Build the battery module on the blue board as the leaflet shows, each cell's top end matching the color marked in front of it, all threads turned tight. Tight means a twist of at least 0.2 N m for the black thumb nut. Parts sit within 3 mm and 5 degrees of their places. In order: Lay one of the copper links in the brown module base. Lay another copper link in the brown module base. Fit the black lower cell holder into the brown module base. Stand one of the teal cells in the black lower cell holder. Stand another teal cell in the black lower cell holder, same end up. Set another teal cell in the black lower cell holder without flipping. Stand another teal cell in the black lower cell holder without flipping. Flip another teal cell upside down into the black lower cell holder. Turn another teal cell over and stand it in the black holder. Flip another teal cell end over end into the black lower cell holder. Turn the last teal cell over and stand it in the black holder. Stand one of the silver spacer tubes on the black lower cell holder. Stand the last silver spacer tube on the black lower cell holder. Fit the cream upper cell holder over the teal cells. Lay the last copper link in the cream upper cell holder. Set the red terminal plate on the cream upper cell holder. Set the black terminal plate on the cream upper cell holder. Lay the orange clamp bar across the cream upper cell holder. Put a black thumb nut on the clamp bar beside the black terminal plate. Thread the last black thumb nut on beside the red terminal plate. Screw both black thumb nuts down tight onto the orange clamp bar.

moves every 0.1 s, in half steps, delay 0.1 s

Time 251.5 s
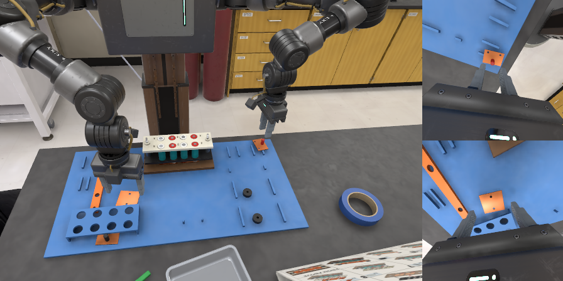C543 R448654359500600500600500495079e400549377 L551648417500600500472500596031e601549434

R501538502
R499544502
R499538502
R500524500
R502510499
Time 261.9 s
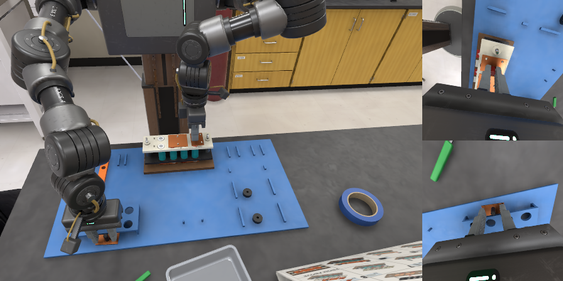C543 R441660328500600501401501486032e415571379 L493640400499600500513500401010e548544399

R500508500
hold
hold
R500500500500500500469
hold
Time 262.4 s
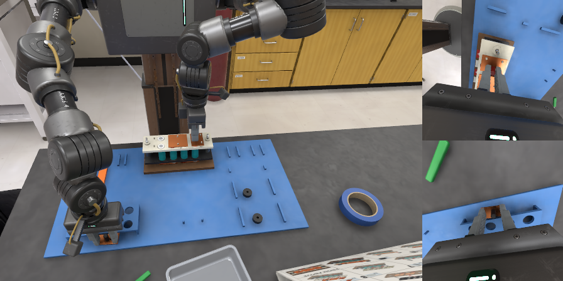C543 R441662328500600501401500486032e416572379 L493640400499600500513500401010e548544399

hold
hold
hold
hold
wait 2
L500502500501500498511
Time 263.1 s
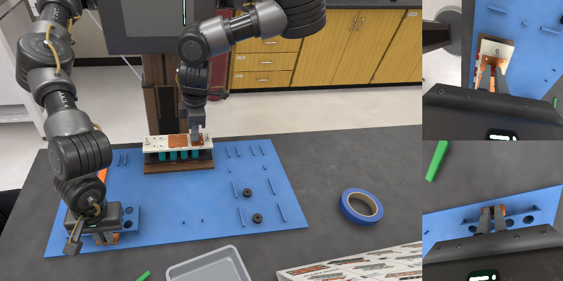C543 R441662328500600500401500486010e415572379 L493640400499600500513500401010e548544399

hold
hold
hold
R499500498 L501492502
R500500492 L501480502
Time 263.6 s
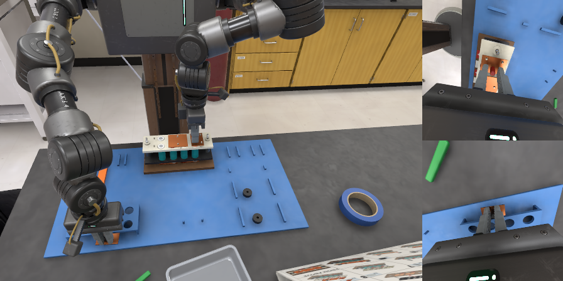C543 R441662327500600501401501487010e416572379 L493640400500600500513500401021e547544399

R500506484501502502500e548514516 L502462499
R502504477e568526523 L505448495
R506500469498500501500e560530523 L518454483500496500525
R507498471e538524517 L537480467500494500500
R505492480e511500503 L553510451500490500500
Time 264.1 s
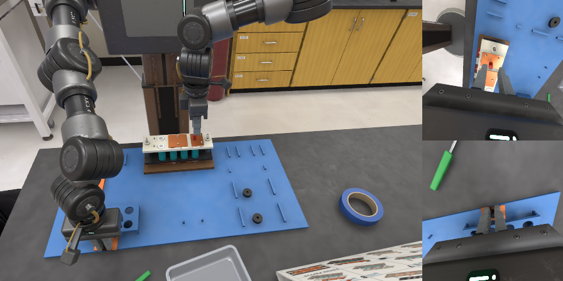C543 R442661322500600501401500487010e427577383 L496631397500600500515500401039e551537402

R502480491e490474492 L568532438500486500500
R499456498e476448486 L579542431500484500500
R501428502500498500500e473428482 L585546430500484500500
R505420517502490499500 L584546428500484500500
R511428543502476499500 L584548428498484501500
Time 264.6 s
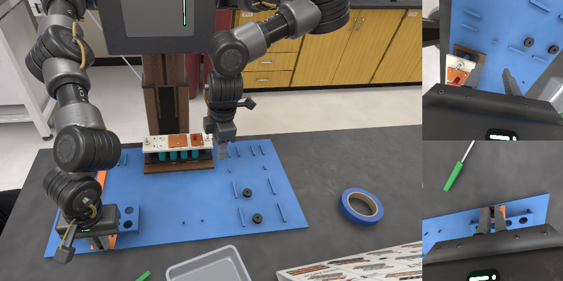C543 R443650322500600500401500485010e422564380 L515641381500600501527501404046e564545405

R521444569502458499500 L580544429498484501500e529528509
R531456591500444500500 L572540437498486499500
R537464606500434500500 L560532447498488499500
R538468612500430500500 L542524464498492501500
R539468616502430499500e474450505 L527514476498494501500
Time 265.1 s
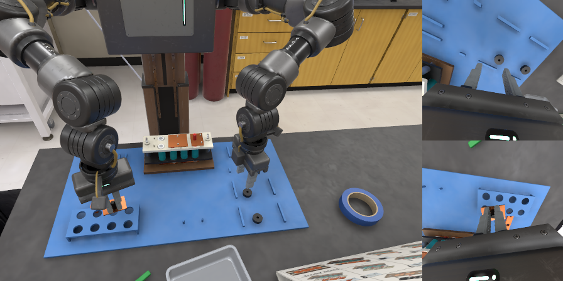C543 R450639343500600499418499442010e404547378 L531650366500600501538501407046e568551406

R539468616502430499500 L512506491
R539470616502430501500
R539470616502428501500
R539470616502428501500
R539470616502428501500e530460513
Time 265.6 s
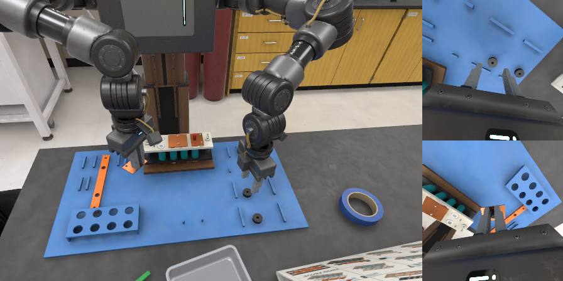C543 R460631371500600499465499406010e404537380 L533651365500600500539500408046e568552406

R539474614502430501500e539462514
R537480608502434501500e545470515
R532500595502442499500e547488512
R523530570502458499500
R513550542502474499500
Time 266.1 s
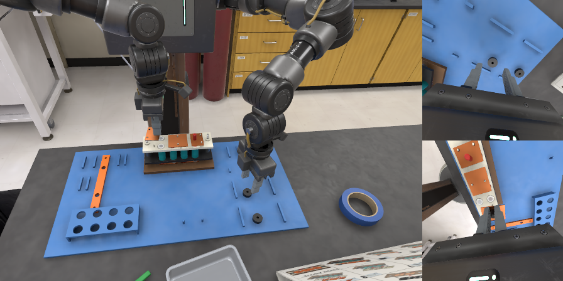C543 R468629394500600499515499401010e415532382 L533651365500600500539500408046e568552406

R507548519
R502534506500496500500
hold
R500504500
R500500500
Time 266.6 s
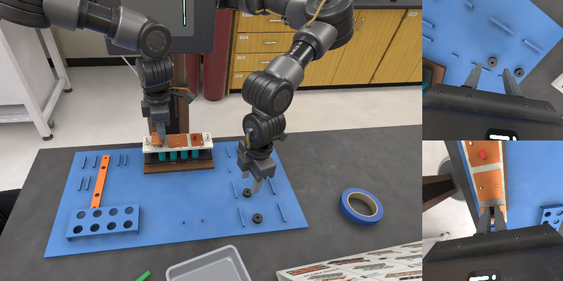C543 R469636397500600500521500402010e417538382 L533651365500600500539500408046e568552406

hold
hold
R498504501500498500500
R499508502501496502500
R499512504501496502500
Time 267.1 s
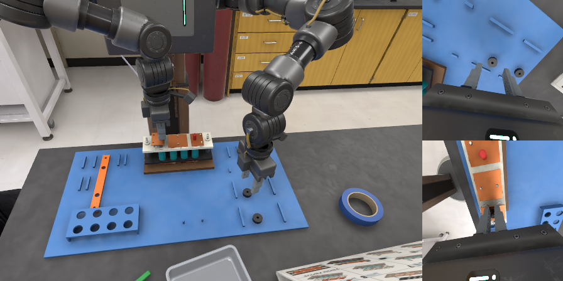C543 R469637397500600500522500402010e418538381 L533651365500600500539500408046e568552406

R501514502
R500514500
R500512500
hold
hold
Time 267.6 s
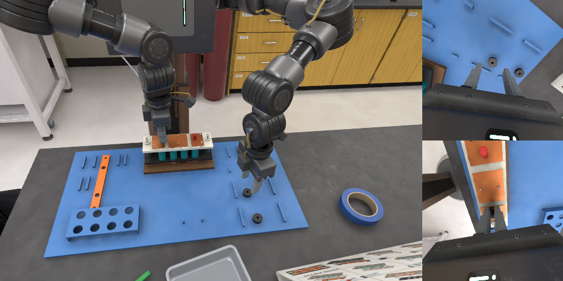C543 R469640397499600500523500403010e419541381 L533651365500600500539500408046e568552406

hold
R500502500500500500511 L500500500
hold
hold
hold
R500494500
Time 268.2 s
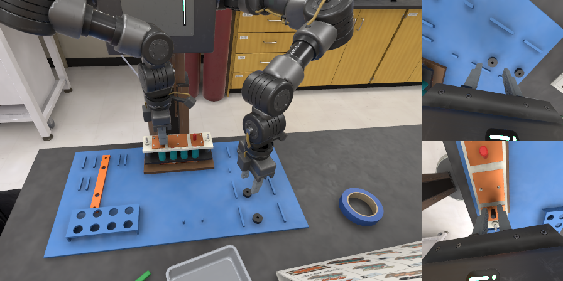C543 R469641397499600500523500403021e419541381 L533651365500600500539500408046e568552406

R501482502
R498464501500498500500
R493448498500494500500
R479450491500482500514
R460474484500462500500e456468499
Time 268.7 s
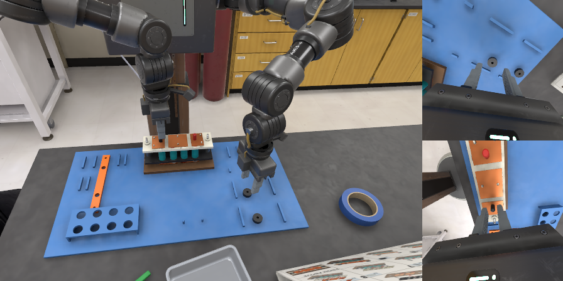C543 R467632396499600500528500404021e416534382 L533651365500600500539500408046e568552406

R437504473500442500500e440488493
R415528463502424499500e420502488
R401540456502412499500
R394544454500404500500
R395544456500402500500
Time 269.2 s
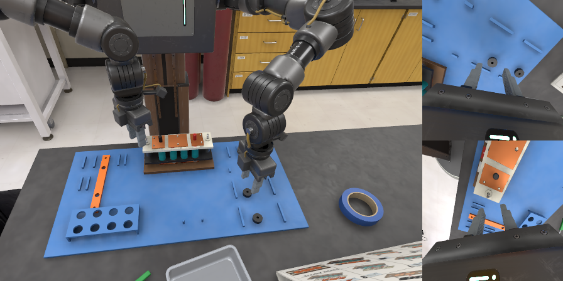C543 R447638388500600500579500439035e397535380 L533651365500600500539500408046e568552406

R395542456500402500500
R404544459500410500500
R418546464498422499500e421540505
R439544475500442500500e443540503
R467538484500468500500e469536500
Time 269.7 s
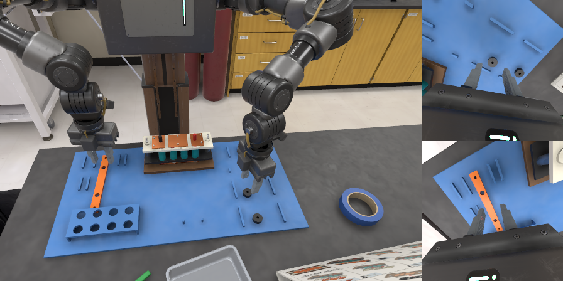C543 R426649378500600500600500505035e376543380 L533651365500600500539500408046e568552406

R488528493498486501500
R500516500
hold
hold
hold
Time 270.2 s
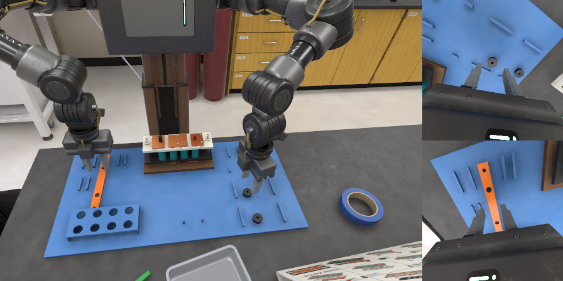C543 R424653378500600500599500511035e375546380 L533651365500600500539500408046e568552406

R498510501
R498524501502502499500e493532498
R499540502e489550497
R501546502e495552497
R498538501
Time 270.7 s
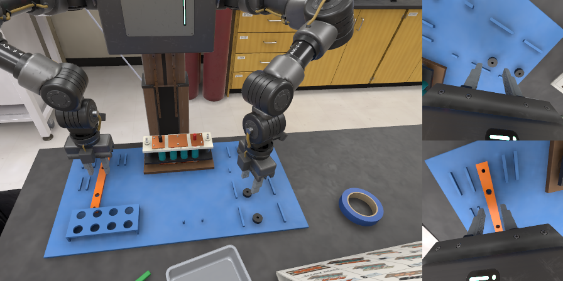C543 R424659378500600501599500510035e374554379 L533651365500600500539500408046e568552406

R500524500
hold
R501504502
hold
R500500500500500500465
hold
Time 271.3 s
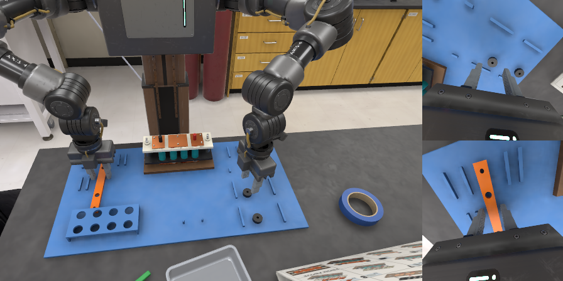C543 R424662378500600500599500510035e374557379 L533651365500600500539500408046e568552406

R500500500
hold
hold
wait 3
R499498502
R500496506
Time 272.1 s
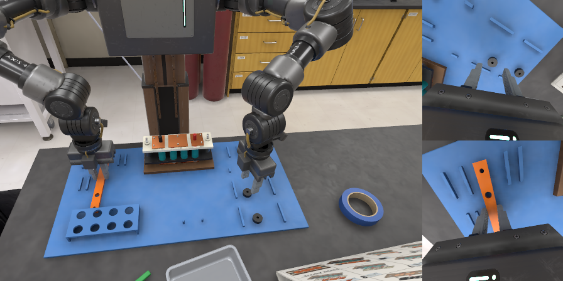C543 R424662378500600501599500510021e374557379 L533651365500600500539500408046e568552406

R499486504
R501470502
R502446501500498500500
R509426504500492500500
R535424514500470500500
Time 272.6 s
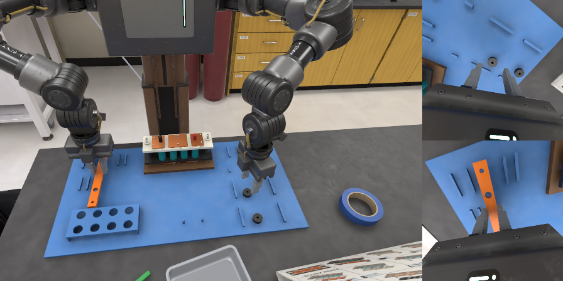C543 R424653378501600500599499512021e373550380 L533651365500600500539500408046e568552406

R560434523500448500500
R585446533500426500500e583448494
R599452536500414500500
R605454538500408500500
R606456540500408500500
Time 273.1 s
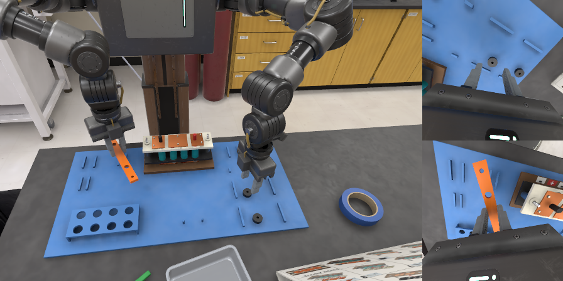C543 R444639386500600500574500567021e392538379 L533651365500600500539500408046e568552406

R603454539500408500500
R603454539500408500500
R601456537500412500500e598458528
R594464535500420500500e591464530
R574486528499436498500e570482523
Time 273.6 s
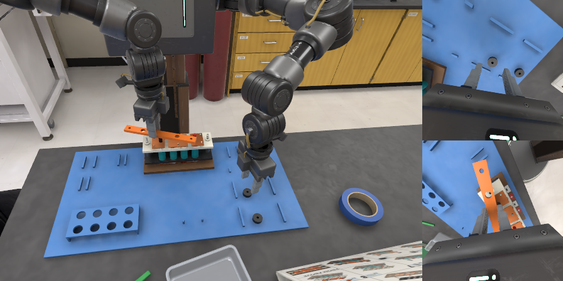C543 R469629395499600500508500600021e417528385 L533651365500600500539500408046e568552406

R553508519499454498500
R525524510500476500500
R509528502500490500500
R500520500
hold
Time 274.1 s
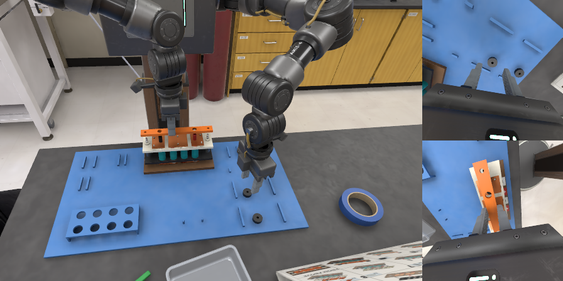C543 R476633397500600500486500599021e425531386 L533651365500600500539500408046e568552406

hold
hold
hold
R500506500 L500508500
R499510502 L500518500
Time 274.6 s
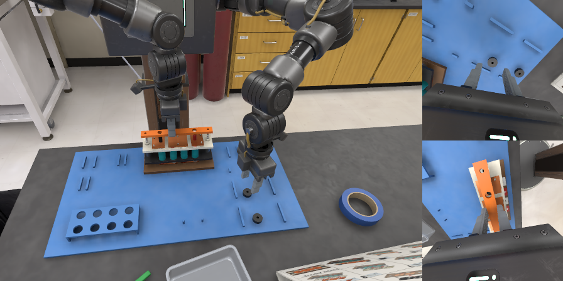C543 R476633398500600500486500599021e425531386 L533651365500600500539500408046e568552406

R499514502 L500534500502502499500
R501514502500502500500 L500544500
R500516500 L500544500
R500518500 L498538501
R500520500 L500526500
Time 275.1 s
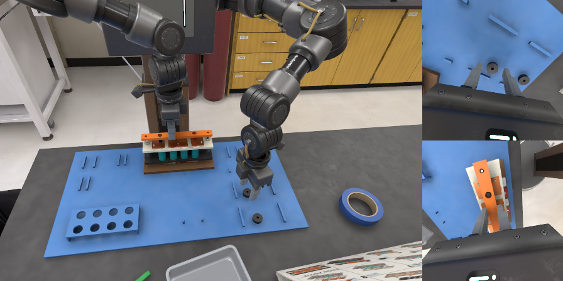C543 R476637398500600500487500599021e426534385 L533660365500600501538501408046e566559405

R501520502 L499518502
R500516500
R500510500 L500502500
hold
R498502501
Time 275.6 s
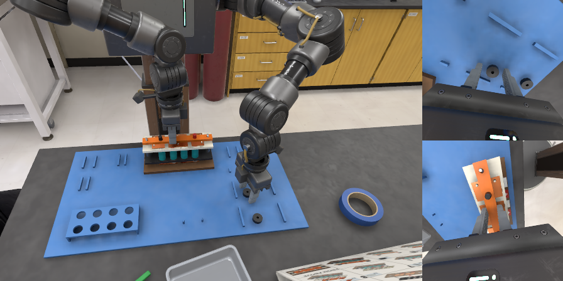C543 R476640398500600500487500599021e427537385 L533663365500600501538501408046e566561405

hold
L500500500500500500460
L500500500500500500460
L500500500500500500460
L500500500500500500466
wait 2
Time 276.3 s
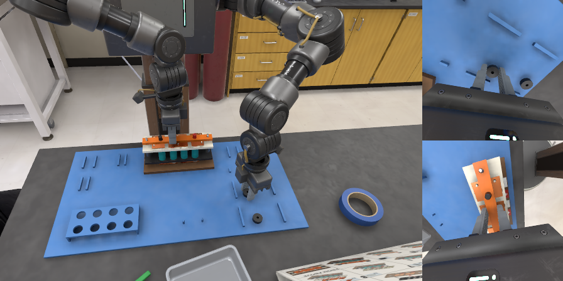C543 R476640398500600500487500599021e427537385 L533663365500600501538501408025e566561405

hold
hold
R498502501500500500513
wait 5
R500492500
R500482500
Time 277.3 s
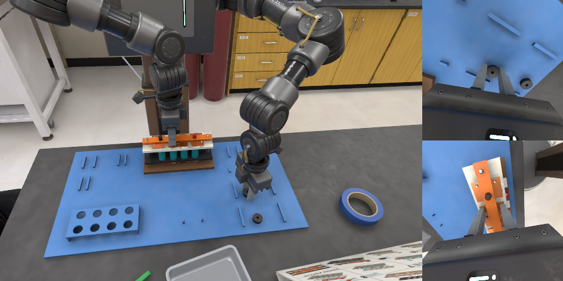C543 R476641398500600500487500599034e427537385 L533663365500600501538501408025e566561405

R496466499500506500500 L498494501
R489454499500516500500 L498482501
R474456495500536500500 L491464505500502500500
R459474492500558500500 L478448510500506500500
R443490488500578500500e443496486 L453444519500514500500
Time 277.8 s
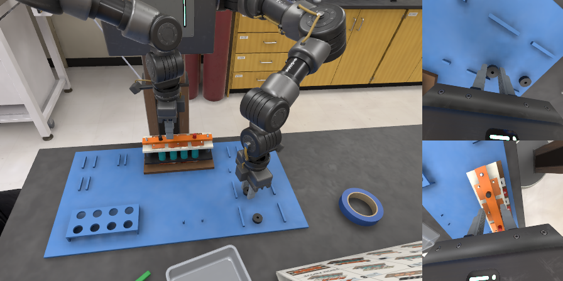C543 R473632397500600500503500600034e420531384 L532658366500600501537501407025e567557405

R435498488500592500500e436502486 L427450528500522500500e472460487
R430498486500598500500e430504486 L406458535500526500500e454464483
R428500486500600500500e428508486 L399462539500528500500e445468481
R430500486500602500500e429508490 L397462542502530499500
R432500487500600500500e430506494 L399462541500530500500
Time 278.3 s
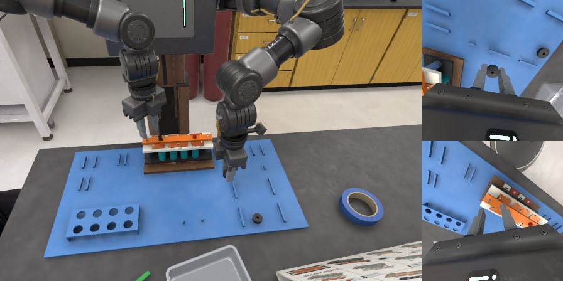C543 R457631394500600500573500568034e403533381 L512647373500600500519500402025e557548402

R432500487500600500500e427506497 L399462541500530500500
R430498486500600500500e425506499 L401462539500530500500
R430498486500600500500e426504503 L399462539502530499500
R430500488500600500500e427504505 L399462539502530501500
R430500488501600502500e430504508 L399462539501530502500
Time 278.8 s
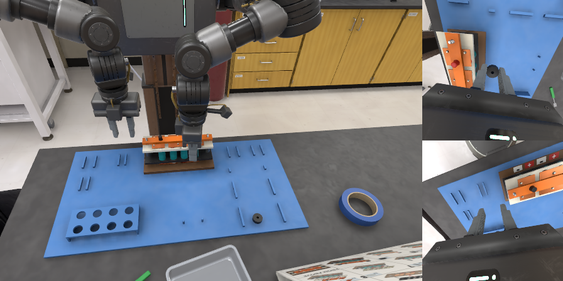C543 R440631390501600500599499489034e385534381 L488638383501600500493500400025e538541398

R430498486501600502500e426504511 L399462541500530500500
R432498485500600500500e426506516 L401464541500530500500
R432500487500600500500e426506518 L406466537500528500500
R434500487500596500500e433502520 L421480531501524502500
R439500487500588500500 L440504524501518502500
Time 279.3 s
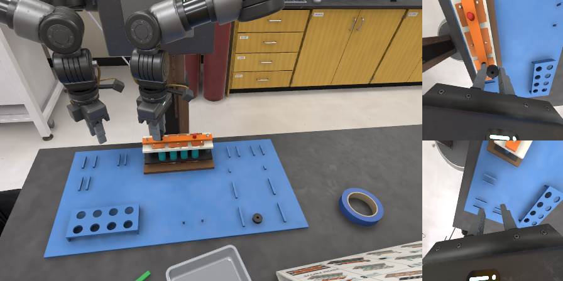C543 R423631387500600500557500418034e367535385 L464629393500600500468500405025e518535399

R452500490500572500500 L466524513
R467500494500550500500 L485532506500504500500
R482500496501528502500 L498524501
R493498498501512502500
hold
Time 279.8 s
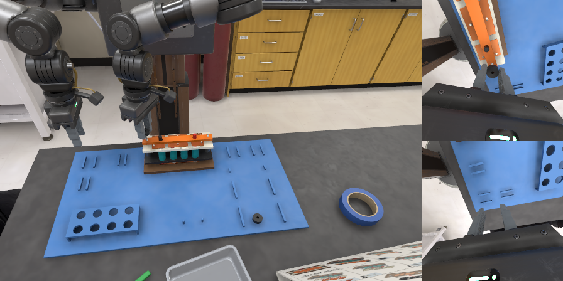C543 R414631385500600500514500401034e359536388 L457634395500600500462500407025e513539399

L501500502
hold
hold
hold
L502504499
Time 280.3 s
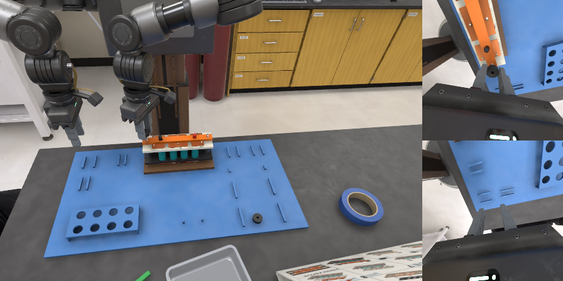C543 R414631385500600500513500401034e359536388 L457634395500600500462500407025e513539399

L502510501
L502514501
L502516501
L502514499
L500512500
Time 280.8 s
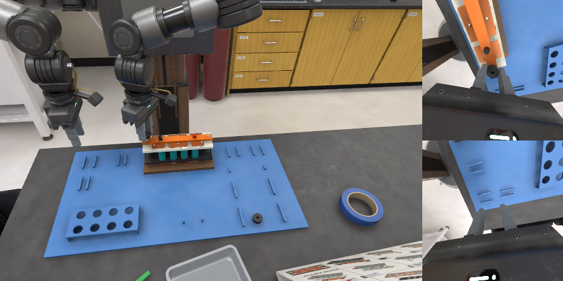C543 R414631385500600500514500401034e359536388 L458637395500600500462500407025e513542398

hold
L500504500
hold
hold
L500502500500500500510
L500502500498500501506
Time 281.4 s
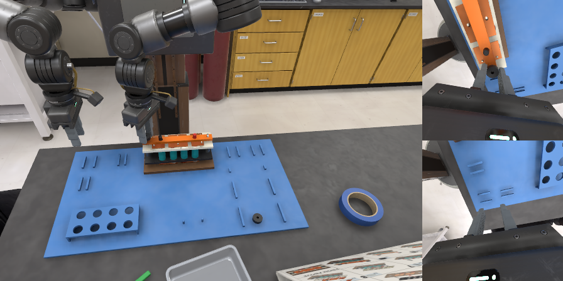C543 R414631385500600500514500401034e359536388 L458638395500600500462500407025e513542398

hold
hold
hold
hold
L500492500
L500480500
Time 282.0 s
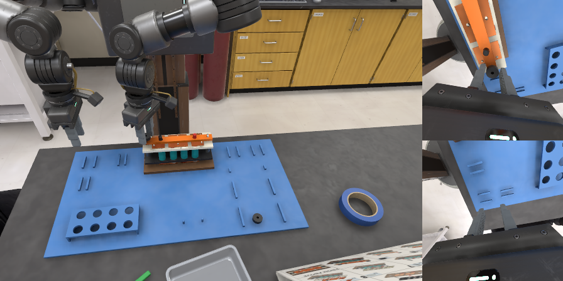C543 R414631385500600500514500401034e359536388 L457638395500600499462499407031e513542398

L504462499
L511450495500496500500
R501500502 L528456482500486500515
L551480468502476499500
L576506453502466499500
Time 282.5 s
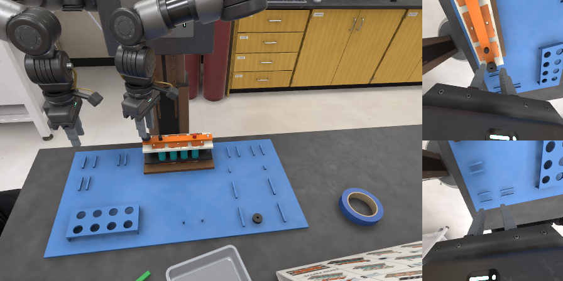C543 R413631385500600500514500401034e359536388 L461629393500600499468499405031e519537399

L592524442500458500500e581516495
L599530436500454500500e582520497
L601530436500452500500e577522500
L601530438500452500500
L601530438500452500500
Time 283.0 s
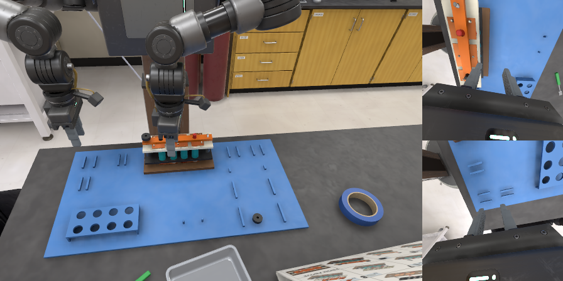C543 R414631385500600500514500401034e359536388 L484635379500600500504500400046e538542398

L601530436500452500500
L601530436500452500500
L601530436499452498500
L601528438498454499500
L601528436498454499500
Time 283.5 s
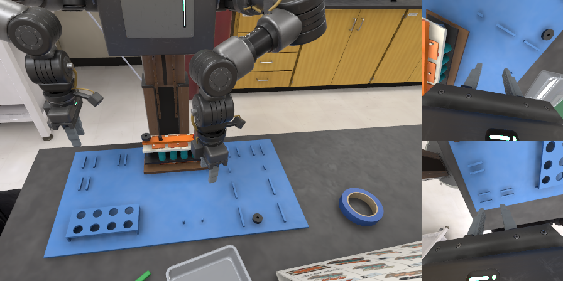C543 R414631385500600500514500401034e359536388 L508642363500600501544501410046e551549400

L601530436498454501500
L596530439500454500500e513526501
L592528442500456500500
L574520451499464498500
L549514468499476498500
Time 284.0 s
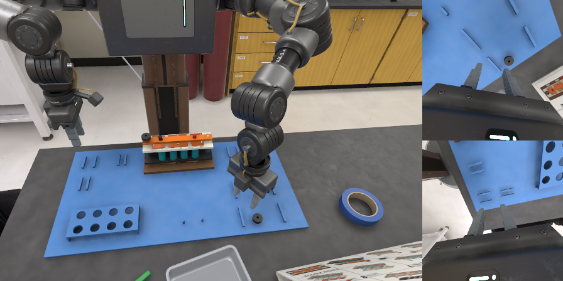C543 R414631385500600500514500401034e359536388 L532649348499600501574501433046e554557400

L526506483498488499500
L511504493498494501500
hold
L500500500500500500500
hold
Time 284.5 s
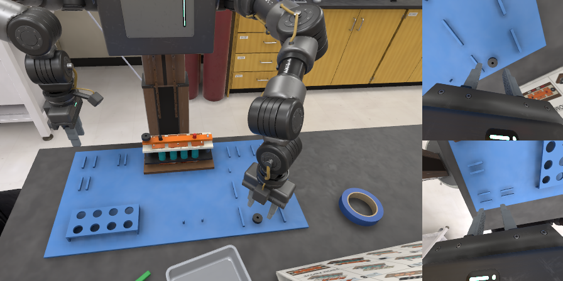C543 R414631385500600500514500401034e359536388 L537651345499600500580501440046e553559400

hold
L498506501
L500516500
L500534500
L500546500499502498500
